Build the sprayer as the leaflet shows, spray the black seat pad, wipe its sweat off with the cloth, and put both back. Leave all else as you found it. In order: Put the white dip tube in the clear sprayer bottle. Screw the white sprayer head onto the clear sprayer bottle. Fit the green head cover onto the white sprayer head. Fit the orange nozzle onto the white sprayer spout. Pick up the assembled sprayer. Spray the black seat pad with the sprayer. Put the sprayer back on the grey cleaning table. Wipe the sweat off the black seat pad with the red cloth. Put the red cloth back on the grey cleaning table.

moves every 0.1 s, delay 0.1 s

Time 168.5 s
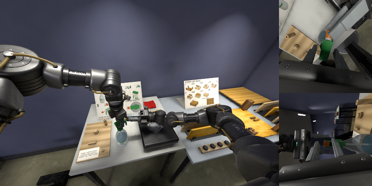C536 R480618347401489488487598516037e601594329 L472621339499600500562501422050e424527309

R503500502 L499499499
R506500504500501500509 L497499498500500499519
R512501507501502499500 L495500496502499498500
R516501507502504498522 L492502494504499495512
R520502503504509495500 L489505491508498491500
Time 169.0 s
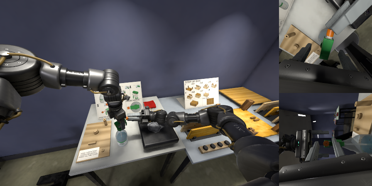C536 R484619349401490490489598518053e605593327 L470621338501600502563501422090e418527308

R521504497506514493510 L487508490512497487513
R521505490509519490500 L485512489516496483500
R519506484511523488505e529492483 L485514489518495480500
R515506482512525487500 L487516489519494478500
R510506483511526487505 L489518490520494478500
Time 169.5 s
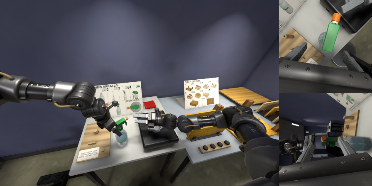C536 R494621345402506521512594532074e619590320 L464626333528592528568502427108e386540299

R505505485511526487500 L493522491521495478500
R501504486511526487505 L496525493521495479500
R499503487510522488500 L498525495519495483500
R498503488509519489500 L500524496517495486500e475583448
R498502490508518491500 L503522497516496487500e488576450
